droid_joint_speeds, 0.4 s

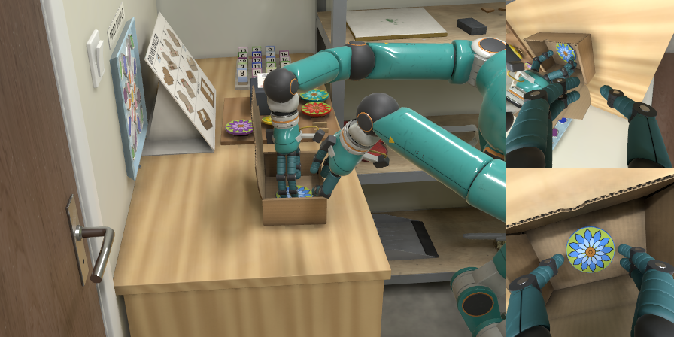R joints 123 32 -70 60 96 -98 -20, 595 1 42, -10 3 -99, 24 97 1, 82, tips 0 -48 147, 12 49 147, -12 54 148. L joints 105 90 -51 111 108 -65 -49, 557 191 157, 36 -50 -79, 22 87 -45, 29, tips 0 24 145, 12 -22 147, -12 -22 146. Torso joints 314. Base. Camera 679 1305 801, 0 -88 -48, -100 2 -4

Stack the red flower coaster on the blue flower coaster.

[0.12, 0.33, 0.12, 0.22, 0.12, -0.27, -0.19, 0.23, 0.000, -0.025, -0.002, 0.000, 0.022, -0.003, 0.000, 0.007, -0.003, -0.01, -0.01, -0.01, 0.00, -0.01, 0.01, 0.00, 0.77, 0.000, 0.000, 0.000, 0.000, 0.000, 0.000, 0.000, 0.000, 0.000, 0.003, 0.000, 0.000, 0.000]
